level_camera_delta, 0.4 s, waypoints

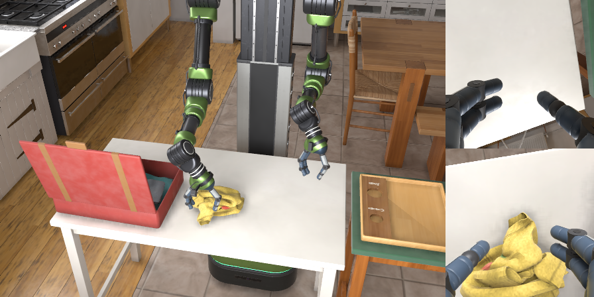R -89 1149 1330, 0 100 0, -97 0 26, 72, tips 0 -45 145, 12 44 146, -12 44 147. L 323 1090 1438, -6 97 -25, 73 -13 -67, 40, tips 0 29 145, 12 -28 146, -12 -28 146. Base. Camera 1232, -1 56 83, 100 1 0

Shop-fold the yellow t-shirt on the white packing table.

R500569497499501500501t500500500i500500500m500500499 L500500500500500500499t500500500i500499500m500500500 B500500500
